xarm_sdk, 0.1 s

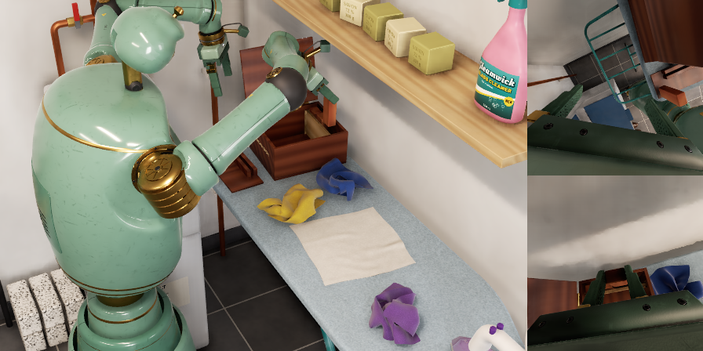R 625 82 1054, 67 -3 -74, -4 -100 1, 34. L 418 310 1031, 14 -10 -98, -57 -82 0, 110. Base. Camera -237 -1411 2016, 33 74 -58, 91 -42 -1
right.set_servo_cartesian([625.1, 81.6, 1053.9, 179.2, -42.0, -1.8])
right.set_gripper_position(261)
left.set_servo_cartesian([418.1, 310.5, 1031.3, 179.8, -10.2, -34.9])
left.set_gripper_position(850)
base.move(0.0, 0.0, 0.0)

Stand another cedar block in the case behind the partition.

right.set_servo_cartesian([625.7, 81.8, 1048.3, 179.2, -42.0, -1.8])
right.set_gripper_position(126)
left.set_servo_cartesian([418.2, 310.4, 1031.3, 179.8, -10.2, -34.9])
base.move(0.2, -0.1, 0.0)
